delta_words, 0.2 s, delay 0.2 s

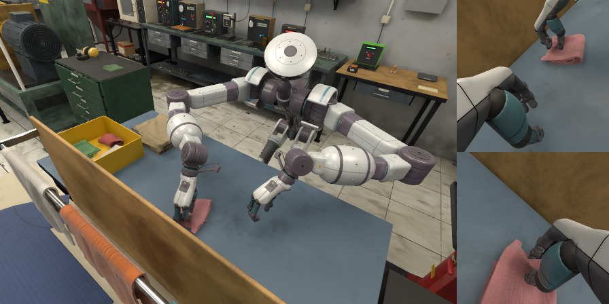R -122 793 607, 1 100 2, -38 2 -93, 11, tips 22 43 153, 30 74 154, 6 74 154. L 168 747 599, 0 100 1, 84 0 55, 39, tips 22 -28 153, 30 -88 155, 5 -88 155. Base. Camera 825, 3 61 79, 100 -5 0

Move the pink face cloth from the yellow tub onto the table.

R left 2 down 1 near 5 tipaway 1 open 13t499490500i500505500m500505500 L right 0t499499500 B500500500
